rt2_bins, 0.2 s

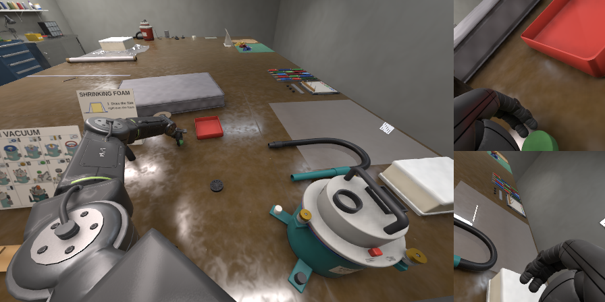R 550 -344 353, 25 5 -97, 95 20 25, 32, tips 12 17 105, 20 62 105, 5 61 105, -8 34 55, -18 33 50. L 533 645 17, 0 0 -100, -77 -63 0, 45, tips 13 -10 105, 20 -67 106, 5 -67 105, -9 -33 56, -18 -32 50. Base. Head 34 43. Camera 122 46 569, 61 40 -68, 55 -83 0

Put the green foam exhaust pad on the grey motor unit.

0 128 128 128 128 128 128 153 128 128 128 128 128 128 128 128 128 128 128 128 128 128 128 128 128 128 128 128 128 138 128 126 128 128 131 128 128 130 128 128 128 128 128 128 128 128 128 128 128 128
